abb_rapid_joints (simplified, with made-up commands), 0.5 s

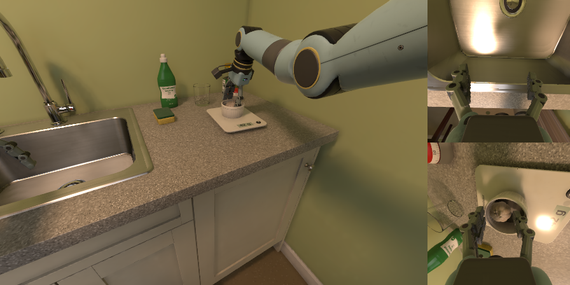R joints 60 17 39 13 -80 77, 709 -418 974, 34 0 -94, -94 0 -34, 57. L joints 50 0 59 0 -108 0, 615 241 950, 0 0 -100, 0 -100 0, 104. Torso joints 508. Camera 151 -42 1208, 75 -40 -53, -47 -88 0
T_ROB_R: MoveAbsJ [60.3,16.8,39.0,12.9,-79.7,77.0], v10, fine, tool0;
T_ROB_R: g_MoveTo 57.1;
T_ROB_L: MoveAbsJ [50.1,0.0,59.3,0.0,-108.3,0.0], v10, fine, tool0;
T_ROB_L: g_MoveTo 104.0;
Set_torso [508.1];

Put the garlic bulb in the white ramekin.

T_ROB_R: MoveAbsJ [61.6,17.1,42.2,12.7,-84.2,77.5], v80, fine, tool0;
T_ROB_L: MoveAbsJ [50.1,0.0,59.2,0.0,-108.3,0.0], v10, fine, tool0;
